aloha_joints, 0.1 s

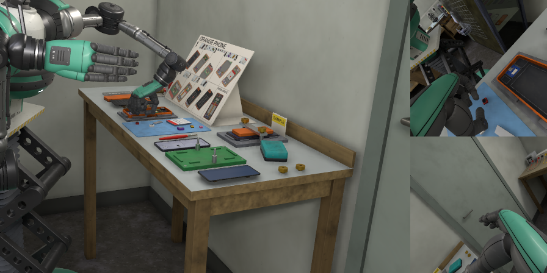R joints 21 18 55 139 -105 91 -121, 394 -346 1167, 54 82 -20, 84 -54 9, 96, tips 15 -12 123, 21 106 124, 4 106 125, -13 107 122, -28 104 102. L joints 109 68 -119 105 117 -95 -132, 347 309 852, -1 1 -100, 97 26 0, 6, tips 17 -32 107, 18 -63 107, 7 -43 74, -10 -40 66, -21 -39 60. Torso joints 228. Camera 645 -1410 1354, -4 95 -31, 100 7 7
[1.902, 1.183, -2.074, 1.836, 2.045, -1.667, -2.298, 0.06, 0.017, -0.032, 0.107, 0.018, -0.063, 0.107, 0.007, -0.043, 0.074, -0.010, -0.040, 0.066, -0.021, -0.039, 0.060, 0.362, 0.309, 0.967, 2.418, -1.830, 1.596, -2.105, 1.00, 0.015, -0.012, 0.123, 0.021, 0.106, 0.124, 0.004, 0.106, 0.125, -0.013, 0.107, 0.122, -0.028, 0.104, 0.102, 0.228]

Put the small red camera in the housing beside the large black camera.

[1.901, 1.182, -2.073, 1.831, 2.050, -1.668, -2.305, 0.07, 0.017, -0.031, 0.106, 0.018, -0.062, 0.108, 0.007, -0.043, 0.074, -0.010, -0.040, 0.066, -0.021, -0.039, 0.060, 0.362, 0.309, 0.966, 2.417, -1.830, 1.595, -2.105, 1.00, 0.015, -0.012, 0.123, 0.021, 0.106, 0.124, 0.004, 0.106, 0.125, -0.013, 0.107, 0.122, -0.028, 0.104, 0.102, 0.228]
